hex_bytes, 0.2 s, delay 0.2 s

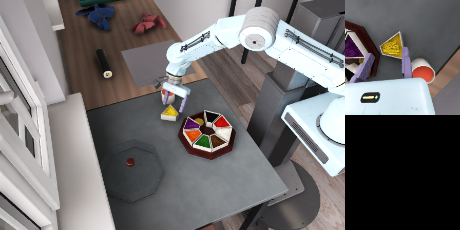R -20 799 747, -27 87 -41, -84 0 54, 66. Base. Camera 865, 0 76 65, 100 -1 0

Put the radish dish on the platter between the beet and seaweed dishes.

7D88058A77E7804806150800800800
